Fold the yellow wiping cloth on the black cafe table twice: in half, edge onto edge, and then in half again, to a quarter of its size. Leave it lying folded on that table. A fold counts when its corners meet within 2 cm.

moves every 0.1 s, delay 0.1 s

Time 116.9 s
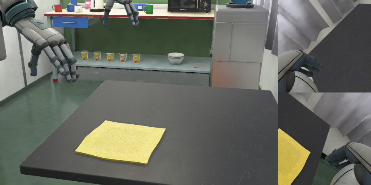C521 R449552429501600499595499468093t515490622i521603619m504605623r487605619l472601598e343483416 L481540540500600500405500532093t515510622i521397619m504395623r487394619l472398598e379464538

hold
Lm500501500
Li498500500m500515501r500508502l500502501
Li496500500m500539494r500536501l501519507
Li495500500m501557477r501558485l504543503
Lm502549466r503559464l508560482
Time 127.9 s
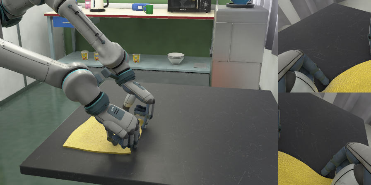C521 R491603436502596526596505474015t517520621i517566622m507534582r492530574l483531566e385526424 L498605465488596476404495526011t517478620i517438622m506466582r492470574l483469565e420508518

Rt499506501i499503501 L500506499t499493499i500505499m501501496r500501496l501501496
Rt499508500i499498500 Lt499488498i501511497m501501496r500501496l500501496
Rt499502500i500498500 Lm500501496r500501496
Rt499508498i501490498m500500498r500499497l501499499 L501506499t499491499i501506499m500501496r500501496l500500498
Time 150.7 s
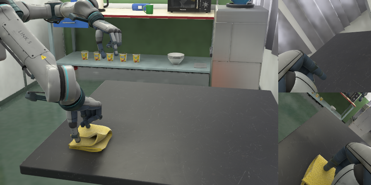C521 R460599445503599510525490596031t515513622i515583623m506536587r491532578l482533570e394508448 L471565531511595471421526555025t515483622i515421623m506463587r491468579l482468571e398537630

R500505500
hold
hold
Rt501499500
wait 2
Rt500504499i500498500m500500499r500499499l501500500
R500503499499502500500t501510498i501492500m500499496r500499496l501499497
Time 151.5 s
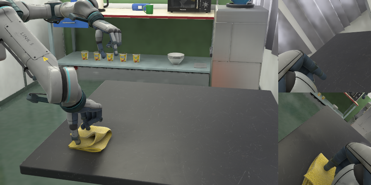C521 R461601445502600508524491597031t515513622i515583623m506536587r491532578l482533570e395509448 L471565531511595471421526555025t515483622i515421623m506463587r491468579l482468571e398537630

R500504498499504501500t501516498i501486500m500498496l501499496
R500503498499504501500t501515498i501486500m500498496r500499496l502499496
R500502497500504500500i501488499m501498496r500499496l502500496
R500503496501504500500t501511498i501487498m501498496r500499496l502500496
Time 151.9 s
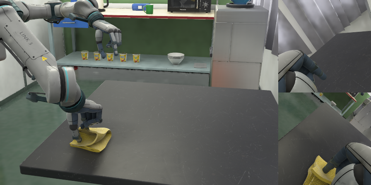C521 R461601445502600507529492595012t516526620i516574623m506534582r492530574l483531565e394508449 L471565531511595471421526555025t515483622i515421623m506463587r491468579l482468571e398537630

R500503495501505500500t500508499m500499496r500499496l501499496
R500503496500505500500t500504500i500495499m500499496r500499496l500499496
R500503496500504500500t500504500i500495500m500499496r500499496
R500504496501504500500m500499496r500499496l500500498
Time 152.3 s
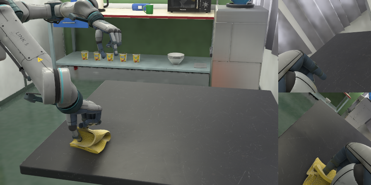C521 R461601444503600508535491593006t516530620i516569622m507533577r492529570l483530560e394507449 L471565531511595471421526555025t515483622i515421623m506463587r491468579l482468571e398537630

R500504496501504500500m500500497r500499496
Rt500503500r500500497l500501501
Rt500502500i500495499m500501501r500501499l500501503
Rt500501500i500496499m500501504r500501501l500501504
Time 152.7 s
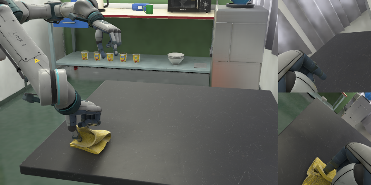C521 R461601443504600509538490592005t516531621i516570623m507532574r492528567l483531559e394507448 L471565531511595471421526555025t515483622i515421623m506463587r491468579l482468571e398537630

Rm500501505r500501503l500500505
Rt500500501i500497500m500501505r500501504l500500505
Rm500501504l500500505
Rt500499501r499500502l500501502 L500502496500501499500
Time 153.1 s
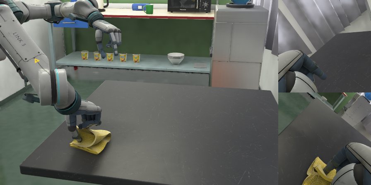C521 R461601443504600509538490592006t516531621i516570623m507534580r492530573l483531565e394507448 L471565531511595471421526555025t515483622i515421623m506463587r491468579l482468571e398537630

R499504500t500497501i500499500m499501503r499500502l500501502 L496506487498502497500
R500504500500499500500t500492501i500503500m499502505r500501503l500500504 L493510476497502495500
R500504501500498500500t500489500i500505500m500501503r500501503l500500505 L490514468496503493500
R500504501500498500500m500501503r500501503 L489517466496503492500
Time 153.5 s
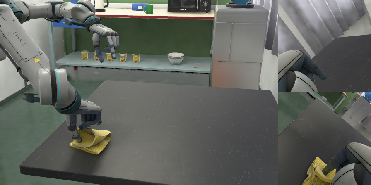C521 R461601443504600509537490592011t515527622i515572623m506535584r492531576l482531568e394507448 L469568524515593468424532556025t515483622i515421623m506463587r491468579l482468571e400535629

R500504502499498501500t499489500i499505499m500501503l500501502 L487519465496503492500
R500503502499498501500t499490500i499505499 L487520466495504492500
R500503501500498500500t500489501i500506499 L488521467495504492500
R500503501500498500500t500490501i500506499 L488523468495504493500
